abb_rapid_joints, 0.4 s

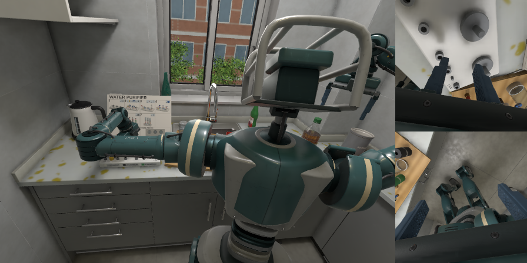R joints 162 53 -113 107 -39 113 -96, 281 -249 459, 0 0 -100, -47 -88 -1, 110. L joints 97 108 -103 92 101 -74 61, 306 594 100, 23 -17 -96, 95 -17 26, 39. Torso joints 390. Base. Camera -428 116 686, 85 17 -50, 24 -97 7
T_ROB_R: MoveAbsJ [162.3,53.0,-112.9,106.7,-38.8,112.9,-96.0], vmax, fine, tool0;
T_ROB_R: g_MoveTo 110.0;
T_ROB_L: MoveAbsJ [97.2,107.6,-102.9,91.5,101.5,-74.1,60.7], vmax, fine, tool0;
T_ROB_L: g_MoveTo 39.4;
Set_torso [390.3];
Set_base [0.0,0.0,0.0];

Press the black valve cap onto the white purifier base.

T_ROB_R: MoveAbsJ [162.3,53.1,-112.9,106.8,-38.8,112.9,-96.0], vmax, fine, tool0;
T_ROB_L: MoveAbsJ [96.5,105.6,-104.1,105.1,93.4,-65.3,61.0], vmax, fine, tool0;
Set_base [-0.1,0.1,0.0];
